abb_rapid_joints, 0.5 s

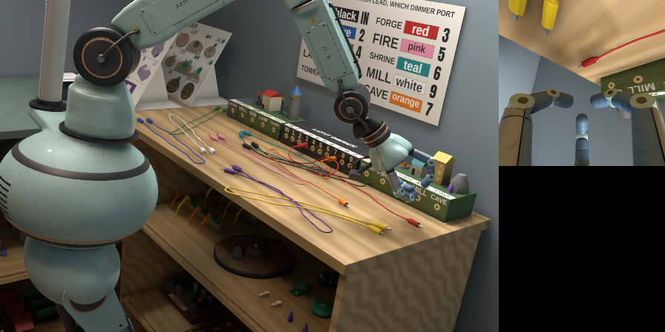R joints 32 43 100 18 -12 -72, 564 -388 86, 54 -45 -71, 82 47 33, 27, tips 0 -22 133, 19 11 132, -18 11 132. Torso joints 311. Base. Camera -437 -1158 539, 54 77 -34, 84 -54 11
MoveAbsJ [31.9,43.0,100.2,17.7,-12.3,-71.9], vmax, fine, tool0;
g_MoveTo 27.1;
Set_thumb [0.0,-21.6,132.6];
Set_index [18.7,10.8,132.4];
Set_middle [-18.4,10.9,132.3];
Set_torso [311.4];
Set_base [0.0,0.0,0.0];

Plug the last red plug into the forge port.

MoveAbsJ [28.8,43.4,98.6,58.7,-12.4,-52.3], vmax, fine, tool0;
Set_thumb [0.0,-21.5,132.4];
Set_index [19.0,10.9,132.6];
Set_middle [-18.7,11.0,132.4];
Set_base [0.1,0.0,0.0];
